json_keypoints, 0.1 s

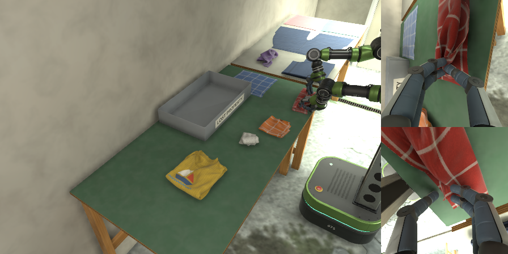R 367 -48 18, 2 -1 -100, 91 -41 2, 22, tips 0 -20 146, 12 19 146, -12 19 147. L 371 128 31, 70 -36 -62, -67 -3 -74, 0, tips 0 8 146, 12 -5 147, -12 -4 147. Base. Camera 31 1598 1004, 48 -61 -62, -80 -59 -4
{"right": {"points": [365.0, -47.3, 137.7, 348.4, -39.9, 17.2, 386.4, -57.0, 18.2], "thumb": [0.0, -19.7, 145.8], "index": [11.5, 19.2, 146.5], "middle": [-11.5, 18.9, 146.6]}, "left": {"points": [287.0, 170.7, 104.9, 364.3, 127.3, 23.4, 377.7, 128.0, 38.3], "thumb": [0.0, 7.7, 145.8], "index": [11.5, -4.6, 147.1], "middle": [-11.5, -3.8, 146.9]}, "base": [0.0, 0.0, 0.000]}

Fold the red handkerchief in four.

{"right": {"points": [365.3, -47.2, 137.1, 353.5, -42.1, 16.8, 381.7, -54.8, 17.4], "thumb": [0.0, -14.2, 145.8], "index": [11.5, 14.7, 146.5], "middle": [-11.5, 14.5, 146.6]}, "left": {"points": [287.1, 170.7, 104.9, 364.5, 127.3, 23.4, 377.9, 128.0, 38.2], "thumb": [0.0, -6.9, 138.8], "index": [11.5, 7.6, 141.6], "middle": [-11.5, 7.7, 141.6]}, "base": [0.0, -0.2, 0.000]}
